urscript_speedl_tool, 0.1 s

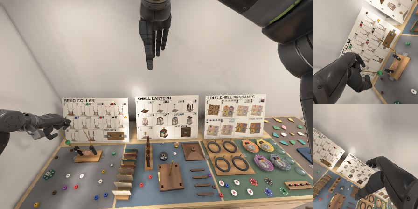R -20 97 354, 0 100 0, -5 0 100, 96, tips 15 -12 123, 21 106 124, 4 106 125, -13 107 122, -28 104 102. L -466 447 363, -22 97 9, -37 0 -93, 15, tips 17 -25 107, 17 -68 108, 6 -44 69, -10 -41 61, -22 -40 56. Base. Head -3 36. Camera 676, 0 60 80, 100 0 0

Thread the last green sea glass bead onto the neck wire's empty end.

speedl(in_tool([0.000, 0.000, 0.000, 0.00, 0.00, 0.00]), a=5) # right
rq_move(0) # right
set_thumb([0.000, 0.000, 0.000]) # right
set_index([0.000, 0.000, 0.000]) # right
set_middle([0.000, 0.000, 0.000]) # right
set_ring([0.000, 0.000, 0.000]) # right
set_little([0.000, 0.000, 0.000]) # right
speedl(in_tool([0.017, 0.010, -0.039, 0.03, 0.01, 0.09]), a=5) # left
rq_move(214) # left
set_thumb([0.000, 0.000, 0.000]) # left
set_index([0.000, 0.000, 0.000]) # left
set_middle([0.000, 0.000, 0.000]) # left
set_ring([0.001, -0.005, 0.017]) # left
set_little([0.007, -0.007, 0.011]) # left
set_base([0.000, 0.000, 0.00])
set_head([0.00, 0.00])
